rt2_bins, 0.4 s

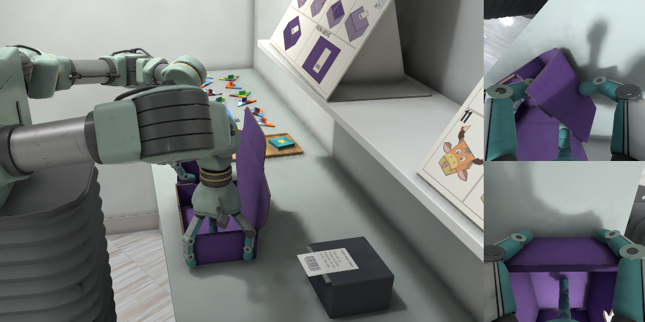R 462 -69 778, 0 -2 -100, -88 47 -1, 110, tips 0 -63 146, 55 29 147, -56 32 146. L 452 155 815, 12 -33 -94, -1 94 -33, 45, tips 0 33 133, 26 -15 132, -26 -15 132. Base. Camera 388 -908 1386, 13 89 -44, 99 -14 1

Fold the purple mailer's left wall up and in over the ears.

0 128 128 128 128 128 128 58 128 128 128 128 128 128 128 128 128 130 100 138 140 127 129 180 128 129 128 127 128 128 129 129 128 128 128 128
